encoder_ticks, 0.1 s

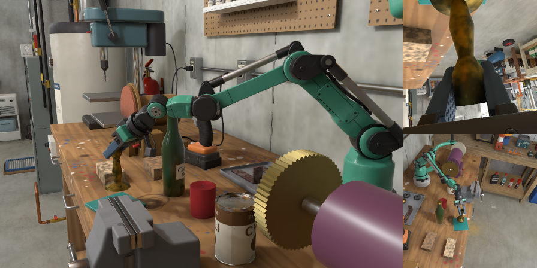R joints -2 47 114 -23 46 31, 554 -31 140, 71 -26 -66, 34 94 0, 23. Camera 207 738 376, 17 -96 -23, -98 -18 0
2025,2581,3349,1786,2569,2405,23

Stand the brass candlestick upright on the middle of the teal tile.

2034,2650,3371,1809,2559,2373,0
